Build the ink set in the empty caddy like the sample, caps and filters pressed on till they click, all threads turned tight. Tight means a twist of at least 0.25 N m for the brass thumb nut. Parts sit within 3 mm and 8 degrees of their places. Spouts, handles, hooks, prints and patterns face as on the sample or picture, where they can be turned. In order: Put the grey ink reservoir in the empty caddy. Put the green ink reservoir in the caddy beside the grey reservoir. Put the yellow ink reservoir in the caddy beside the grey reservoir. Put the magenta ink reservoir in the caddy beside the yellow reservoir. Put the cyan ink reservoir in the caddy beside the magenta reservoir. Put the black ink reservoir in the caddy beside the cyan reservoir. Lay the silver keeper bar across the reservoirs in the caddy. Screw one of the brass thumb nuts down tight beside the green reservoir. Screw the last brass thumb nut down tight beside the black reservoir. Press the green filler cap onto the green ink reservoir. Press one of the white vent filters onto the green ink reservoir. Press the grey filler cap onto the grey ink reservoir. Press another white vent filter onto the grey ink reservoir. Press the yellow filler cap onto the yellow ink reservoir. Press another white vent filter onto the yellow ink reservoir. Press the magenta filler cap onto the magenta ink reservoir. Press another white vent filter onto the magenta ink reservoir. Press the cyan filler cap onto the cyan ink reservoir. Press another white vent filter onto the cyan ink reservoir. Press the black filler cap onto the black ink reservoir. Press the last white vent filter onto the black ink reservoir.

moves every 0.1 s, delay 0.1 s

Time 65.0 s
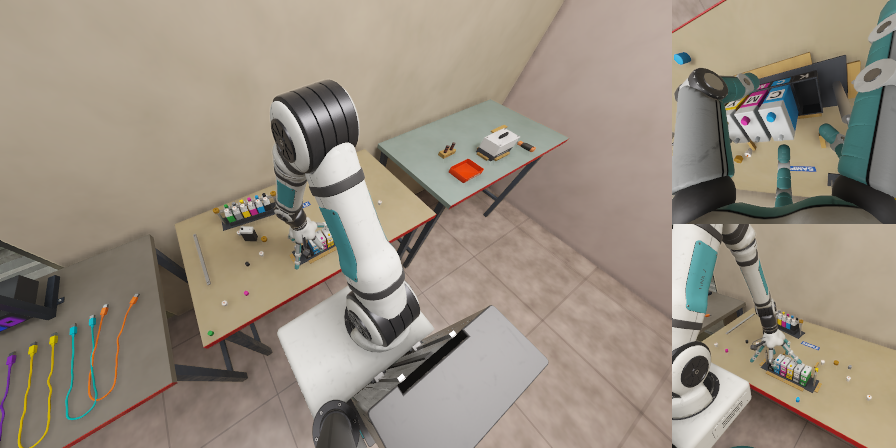C554 R478690372518598511424506565094t500445646i612464630m532544646r468544646l390465632e496539327

R501497500
R501494500
R501487499
R499480500500499501500
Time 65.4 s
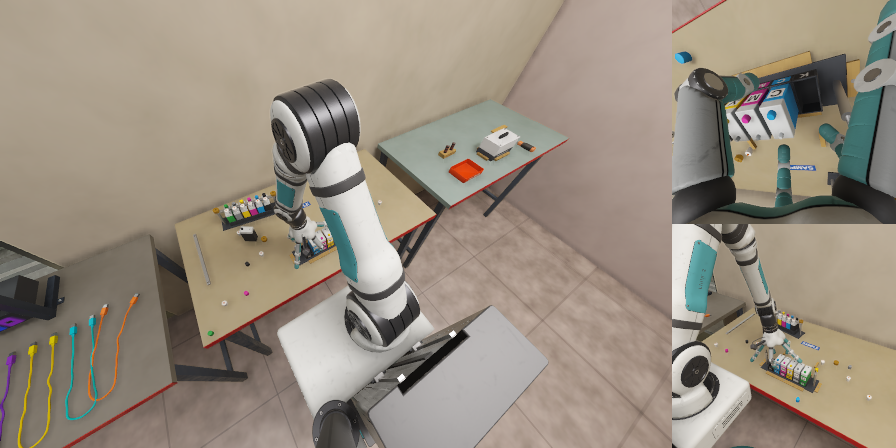C554 R477689372518598511424506565094t500445646i612464630m532544646r468544646l388463630e497539327

R485474504497497502500
R470473508494494502500l499500499
R457479513491492503500
R451487514490491504500
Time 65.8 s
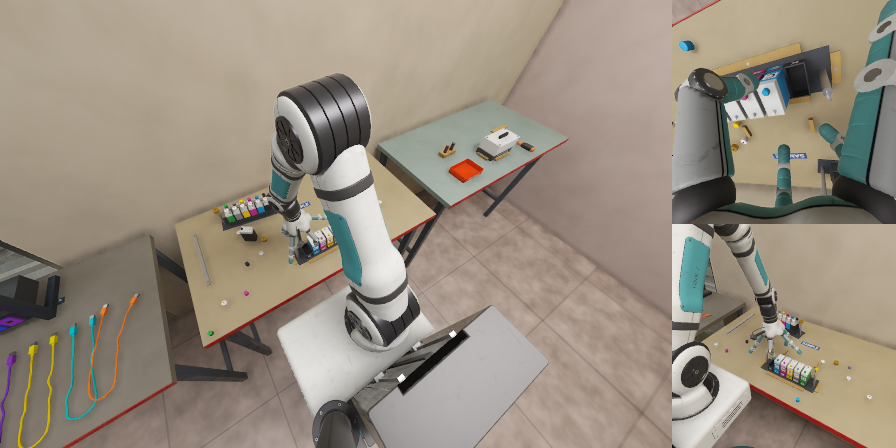C554 R470679374515598508421507561094t500445646i612464630m532544646r468544646l388463630e499536322

R448493515490491505500
R448496515490491505500
R448498515491491506500
R447500515491491506500
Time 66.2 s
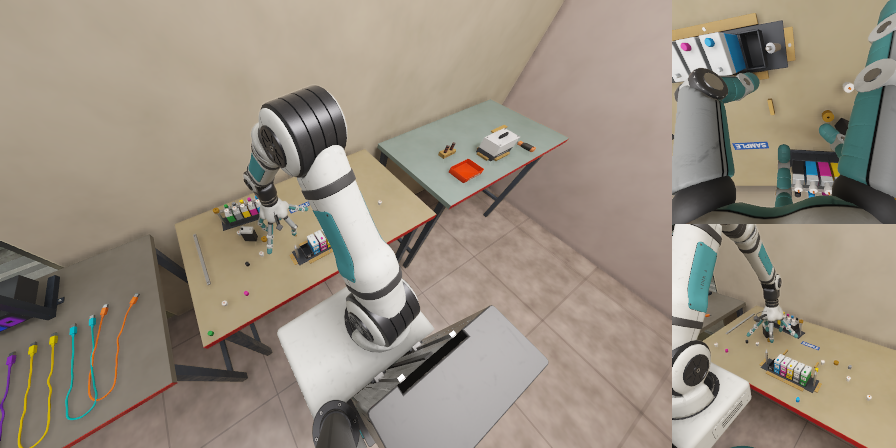C554 R448676380510599494413511549094t500445646i612464630m532544646r468544646l389464631e491543328

R448502515492492506500
R449504514493493506500
R453506513494494506500
R459507511495495505500
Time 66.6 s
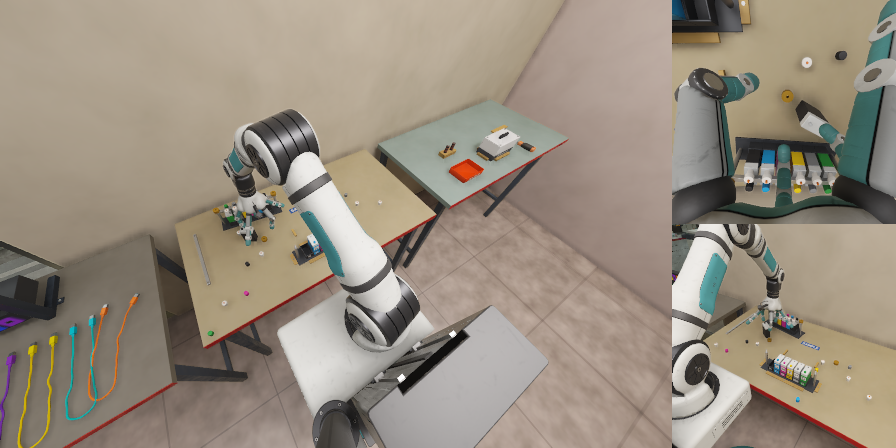C554 R422677386503598482407509535094t500445646i612464630m532544646r468544646l389464631e478559338

R471507509497497503500
R481505505
R491503502500499501500
R496501501
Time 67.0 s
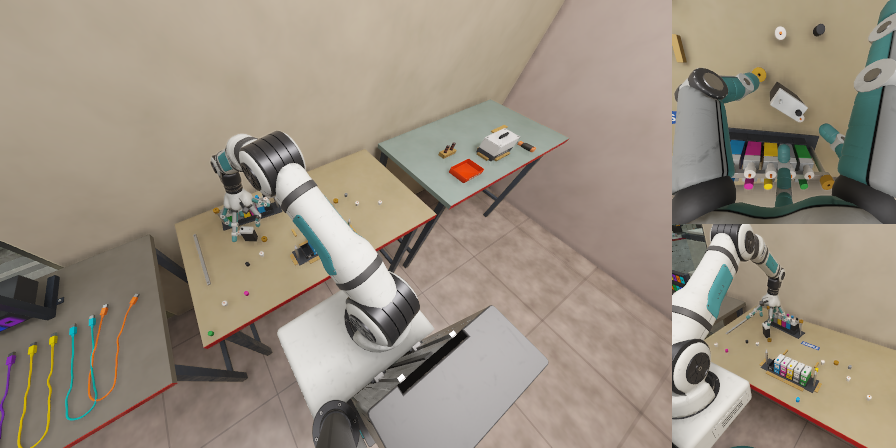C554 R410680389501597478405508531094t500445646i612464630m532544646r468544646l389464631e473567341

hold
hold
hold
R502503500t500503500m498497500r502497500
R502508500t500507500m496494500r504494500
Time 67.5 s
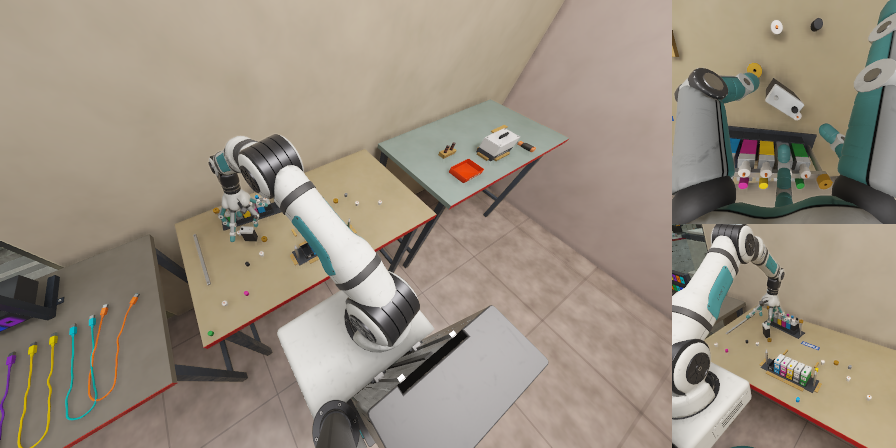C554 R409681389500597478405507530094t500445646i612464630m532544646r468544646l389464631e473569341

R502516500500501500500t500510500m494492500r506492500
R501522500t500511500m493491500r507491500
R501521500t500511500m493491500r507491500
R502514499t500511500m493491500r507490500
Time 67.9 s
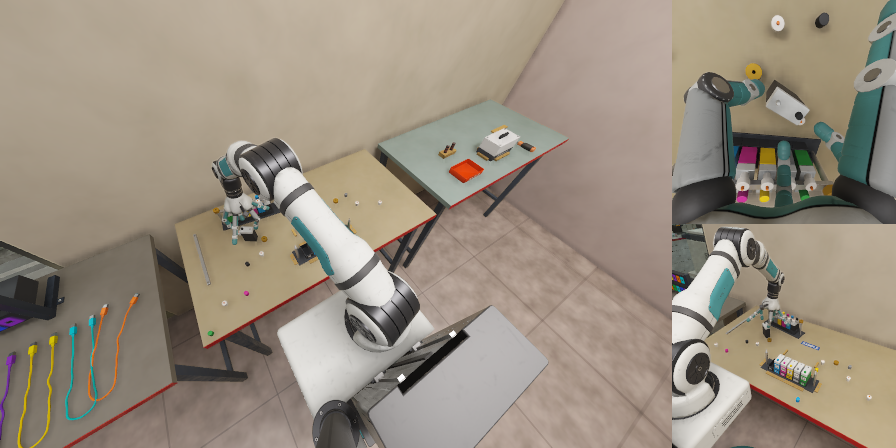C554 R409687389500597478405507531075t500455646i612464630m527537646r473537646l389464631e471572343

R502506499t500511500m493491500r507490500
R502502499t500502500m499499500r501498500
Rt500505498i499500501m497496498r502496498l501500500
R501500500t500509496i496501504m495493497r504494497l503501503
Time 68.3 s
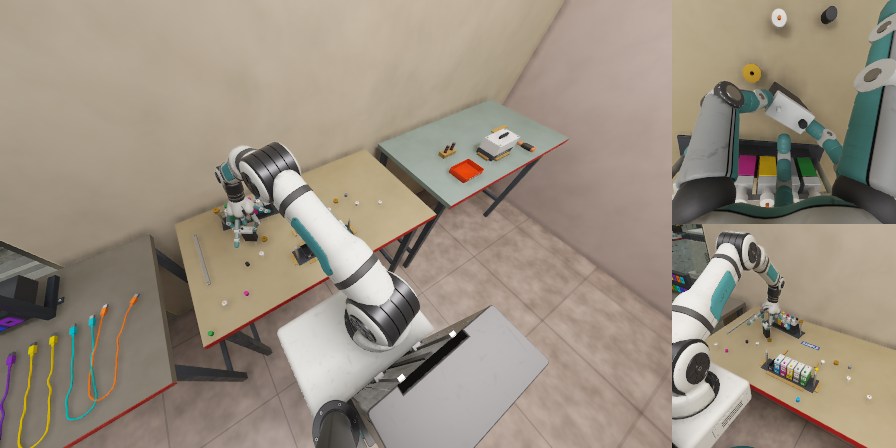C554 R409692389500597478405507531054t500466647i612464630m521529646r480528647l389464631e470575344

Rt500512495i493502506m494490496r506492496l506502505
Ri493503506l506502505
Rt500511496i494502505m493488496r504495498l506502504
Ri494502505l505502504
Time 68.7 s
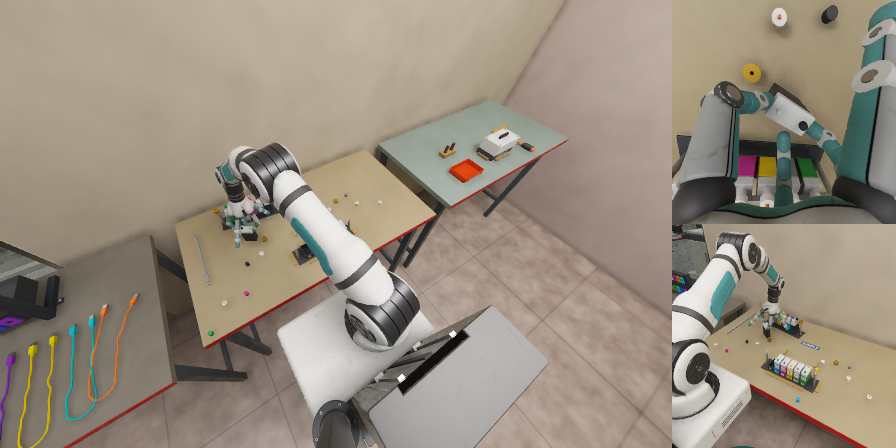C554 R409692389500597478405507531045t500469645i606466636m519529646r485520643l396466637e470575344

Ri494502504l504501503
Rt500511496i496501503m494486495l505501503
Rl501500501
R501497499i497501502
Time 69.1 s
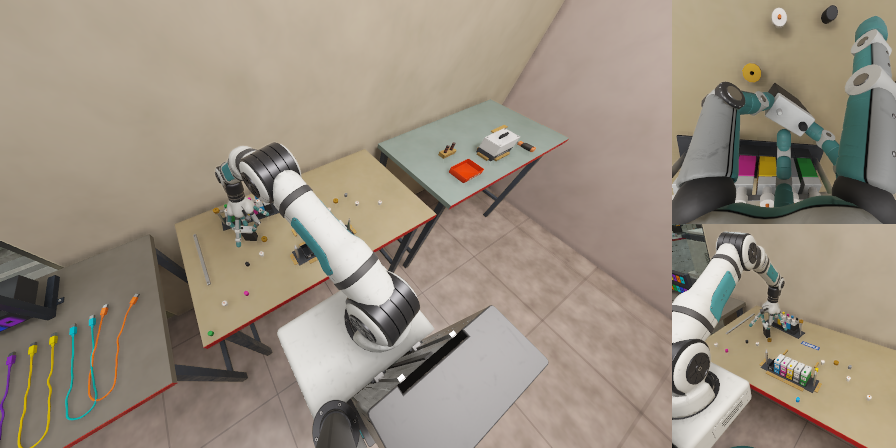C554 R409692389500597478405507531042t500470645i600467640m519530646r487518642l402468641e470575344

R502494499i499500500l501501501
R504487499500498501500l501501501
R507479498501494501500i499500500m494485495r501499500l500501500
R518471494503483502500i496502502l499500499
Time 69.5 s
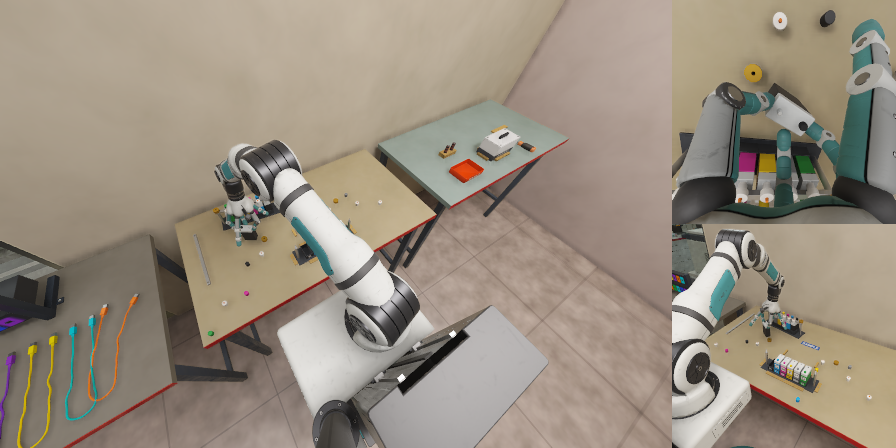C554 R410687389500598478404506527042t500470645i598468641m519530646r487517642l401468641e472571342

R529468489504472503500i494502503m494484495
R536469487504465503500
R538473486504462502500t500511496i495502503m493484494
R539476486504461502500
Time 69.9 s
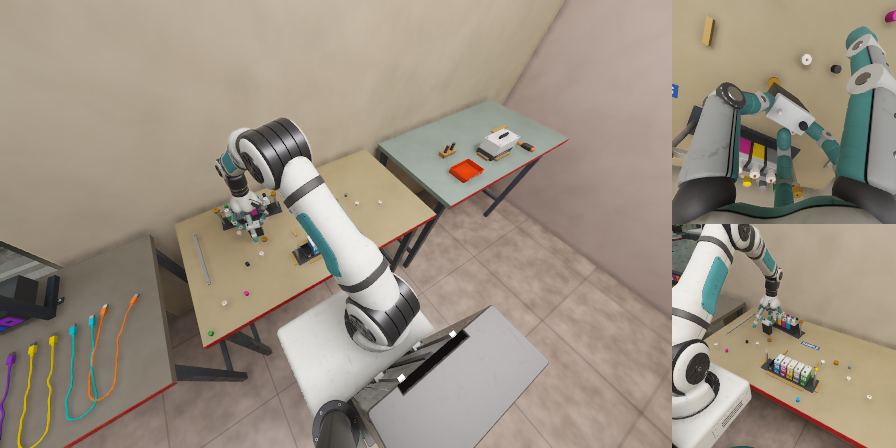C554 R424675384505599486402502479041t500470645i592470644m519530647r488517642l405470643e480554335

R540478486504461501500
R540480486503460499500
R539482485502460498500
R539484485502460497500
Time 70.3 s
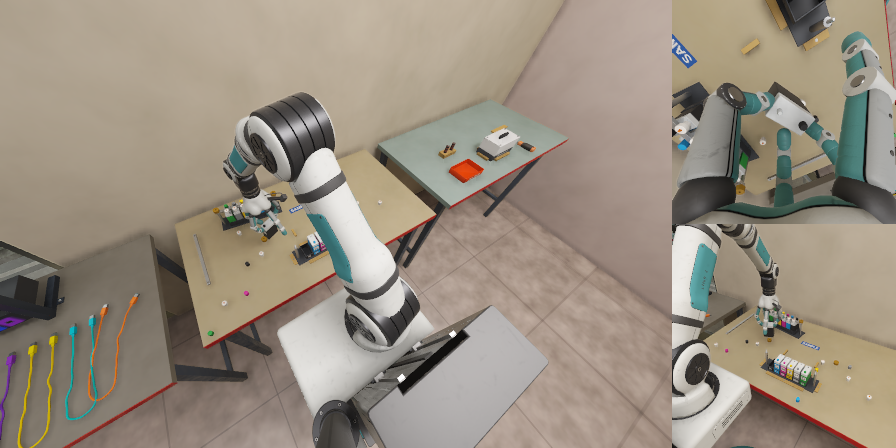C554 R439668379509599494426503433041t500470646i590471645m519530647r488517642l405470643e488544327

R541486485501460497500
R541488486500459496500
R540491486500460495500
R538496486500461494500m494483493
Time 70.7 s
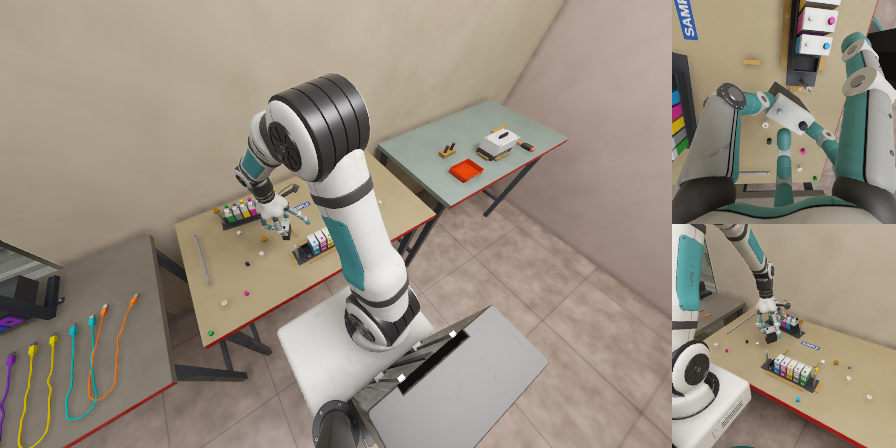C554 R458662373515599504485507401041t500470646i590471645m519530647r488517642l405470643e501532316

R535502487500464493500
R526507490499474495500
R516511494499485497500
R508509498500494498500
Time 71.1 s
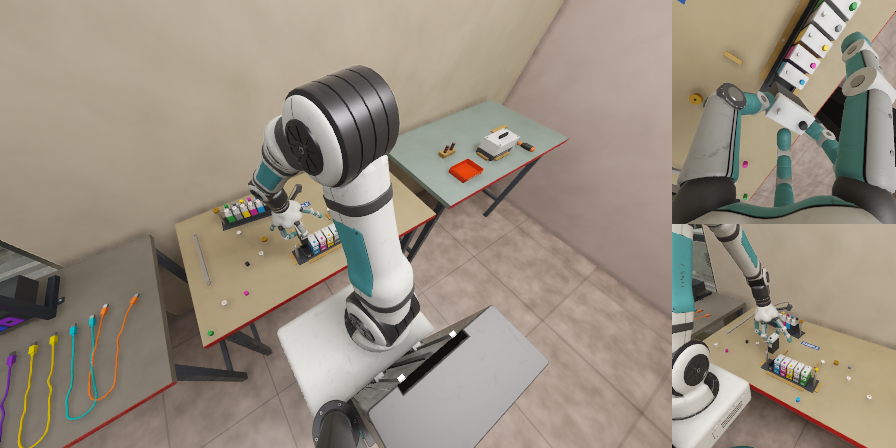C554 R469665369519598511525506403041t500470646i590471645m519529647r488517642l405470643e505530312

R504505499
R501501500500500500500
R501499499
hold
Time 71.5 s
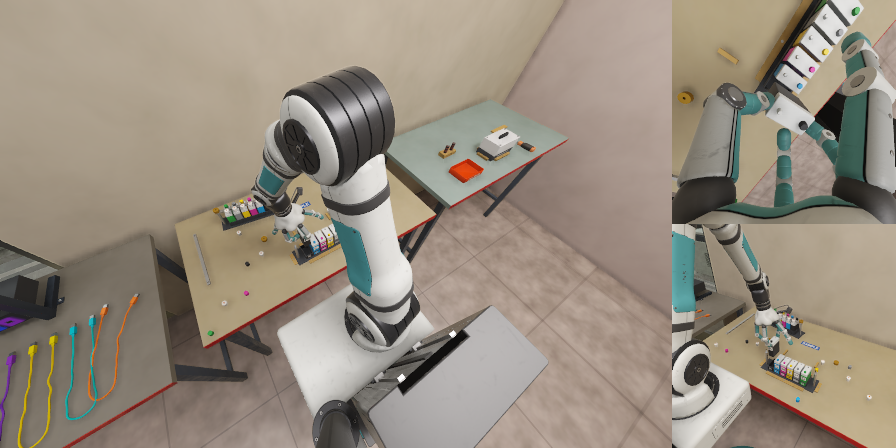C554 R470667369520597511526506404041t500470646i590471645m519529647r488517642l405470643e504530313

hold
R501502500
R501507499
R501516499500500499500
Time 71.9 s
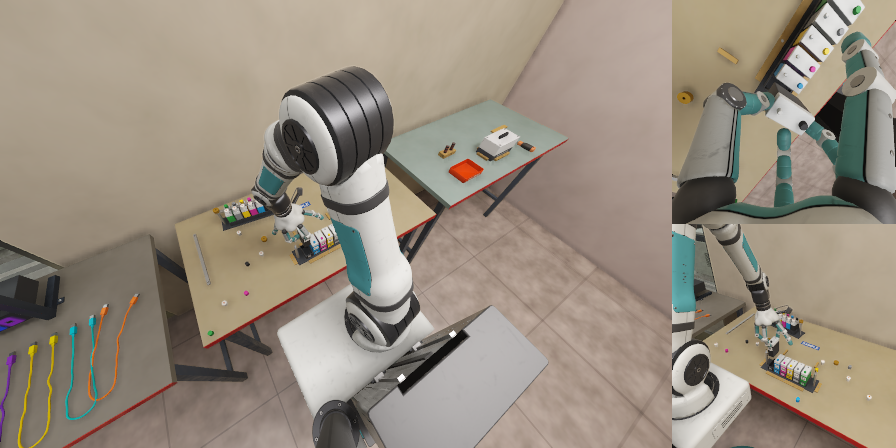C554 R469669369520597511526506404041t500470646i590471645m519529647r488517642l405470643e503531313

R502524499
R501528500
R501528500
R501523499
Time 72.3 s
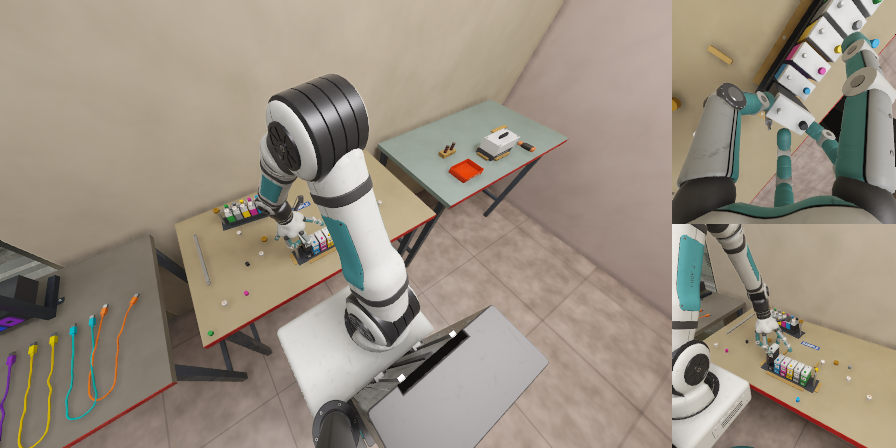C554 R469679369521597511526505404041t500470646i590471645m519529647r488517642l405470643e498534318

R502516499
R502512499
R502512500
R501511500
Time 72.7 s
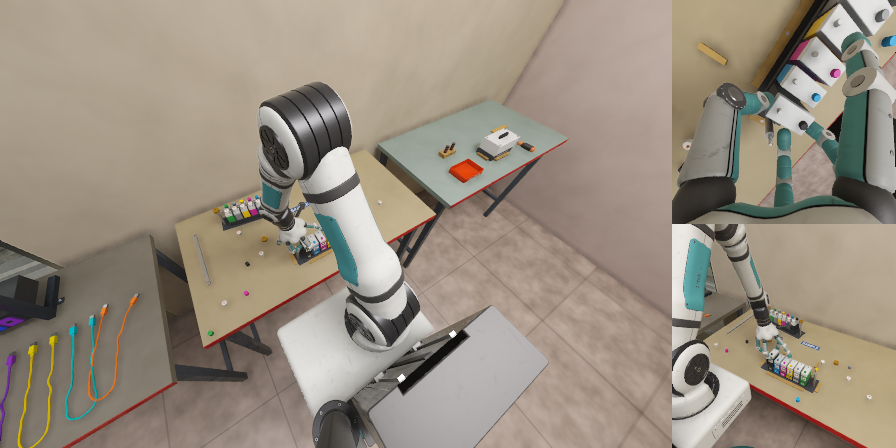C554 R470687369521597511526505404041t500470646i590471645m519529647r488517642l405470643e494538323

R501509499
R501505499
R502502499
hold
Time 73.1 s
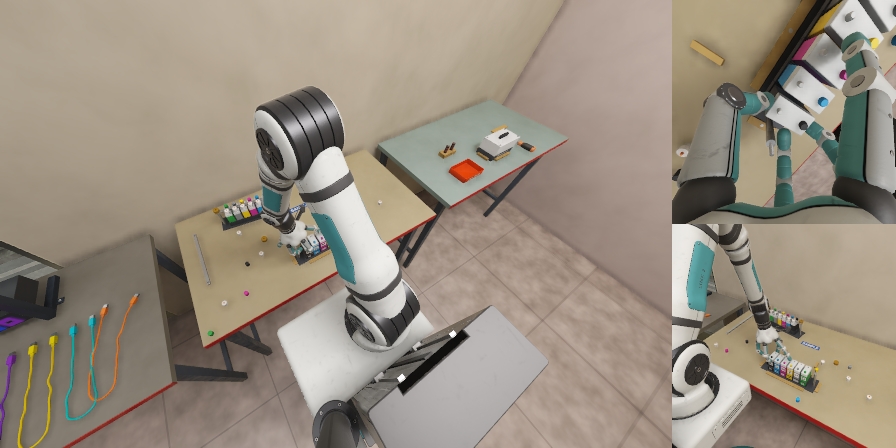C554 R470691369521597511526505404041t500470646i590471645m519529647r488517642l405470643e491541326

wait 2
Rt500505498m497491497l498499499
Rt500499500m500499500l499500500
Rm500501500r500501500
Rr499501500
Rt500499500m501500500r499502500
Ri501499499m501500500r498502501l498499499
